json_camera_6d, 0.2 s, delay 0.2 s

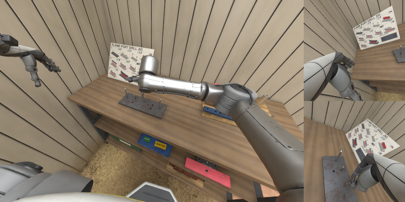R -60 -57 628, 0 72 69, -32 -65 69, 0, tips 17 40 134, 17 60 136, 7 49 68, -11 46 60. L -458 -111 448, 0 72 70, 12 69 -71, 104, tips 9 10 133, 25 -112 135, 6 -113 135, -11 -113 131. Base. Camera 516, 0 -72 -70
{"right": {"position": [-0.060, -0.057, 0.628], "rotation": [-0.946, 0.225, -0.231, -0.323, -0.652, 0.686], "gripper": 0.000, "thumb": [0.017, 0.040, 0.134], "index": [0.017, 0.060, 0.136], "middle": [0.007, 0.049, 0.068], "ring": [-0.011, 0.046, 0.060]}, "left": {"position": [-0.458, -0.111, 0.448], "rotation": [0.993, -0.079, 0.085, 0.116, 0.691, -0.713], "gripper": 0.104, "thumb": [0.009, 0.010, 0.133], "index": [0.025, -0.112, 0.135], "middle": [0.006, -0.113, 0.135], "ring": [-0.011, -0.113, 0.131]}, "base": [0.000, 0.000, 0.000]}

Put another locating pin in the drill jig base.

{"right": {"position": [-0.133, -0.039, 0.661], "rotation": [-0.939, 0.235, -0.250, -0.343, -0.654, 0.675], "gripper": 0.000, "thumb": [0.017, 0.054, 0.130], "index": [0.019, 0.047, 0.130], "middle": [0.007, 0.049, 0.068], "ring": [-0.011, 0.046, 0.060]}, "left": {"position": [-0.458, -0.111, 0.448], "rotation": [0.993, -0.080, 0.084, 0.116, 0.691, -0.713], "gripper": 0.104, "thumb": [0.009, 0.010, 0.133], "index": [0.025, -0.112, 0.135], "middle": [0.006, -0.113, 0.135], "ring": [-0.011, -0.113, 0.131]}, "base": [0.000, 0.000, 0.000]}
